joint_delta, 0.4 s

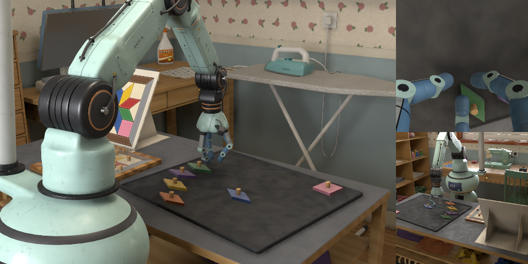R joints -12 46 90 -2 36 -104, 544 120 855, 4 1 -100, -45 89 -1, 25, tips 0 -21 146, 18 10 146, -17 10 146. Torso joints 303. Base. Camera -623 -858 1413, 71 63 -30, 66 -75 -2

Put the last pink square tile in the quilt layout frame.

R610541412514543436501t500500500i500500500m499499500 B500500500
